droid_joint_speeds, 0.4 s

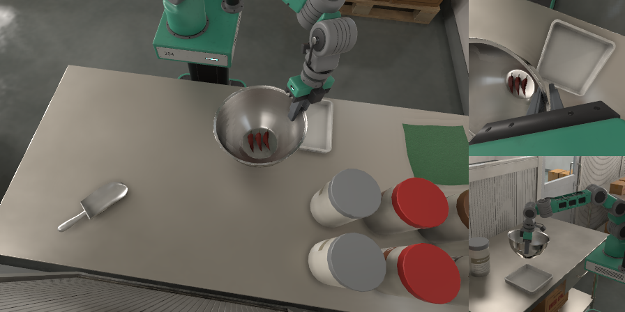R joints -55 22 27 59 27 70 -3, 443 418 154, 14 -7 -99, -52 84 -14, 14. Torso joints 523. Camera 884 292 836, -38 -5 -92, -15 99 1

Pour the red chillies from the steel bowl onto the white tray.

[-0.17, -0.20, 0.19, -0.08, -0.69, -0.53, 1.15, 1.00, 0.000]
